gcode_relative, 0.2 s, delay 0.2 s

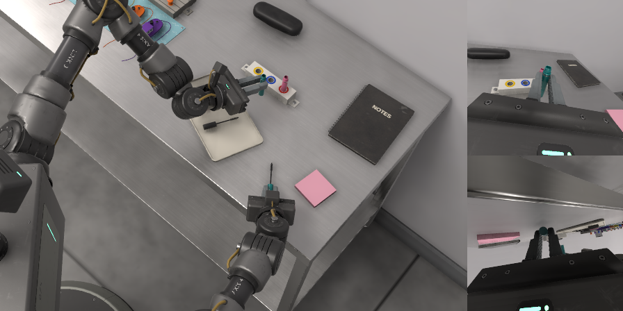R 623 248 874, 13 81 -57, -99 16 0, 13. L 613 512 969, 88 43 -21, 44 -90 0, 14. Camera 408 -462 2326, 8 49 -87, 100 -7 5

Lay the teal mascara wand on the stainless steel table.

T1 G91 G1 X0.0 Y0.0 Z-3.8 A0.0 B0.0 C0.0 S0.1
T2 G91 G1 X0.0 Y0.0 Z0.0 A0.0 B0.0 C0.0 S0.2
